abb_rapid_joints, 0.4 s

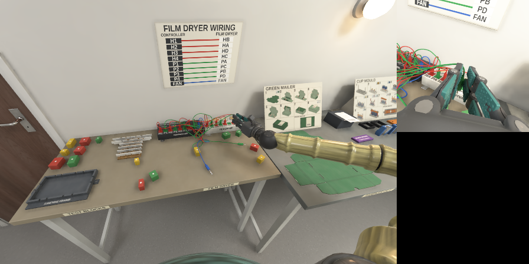R joints 89 86 74 123 -23 30 109, 758 -442 148, 98 16 -9, 16 -99 0, 13. Torso joints 602. Base. Head -17 38. Camera 133 -26 613, 75 -23 -61, -29 -96 0
MoveAbsJ [89.2,85.8,74.4,122.9,-22.8,29.7,108.5], vmax, fine, tool0;
g_MoveTo 12.6;
Set_torso [602.1];
Set_base [0.0,0.0,0.0];
Set_head [-16.9,37.9];

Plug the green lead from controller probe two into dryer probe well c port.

MoveAbsJ [85.4,78.8,74.6,111.7,-39.8,29.6,125.8], vmax, fine, tool0;
g_MoveTo 0.0;
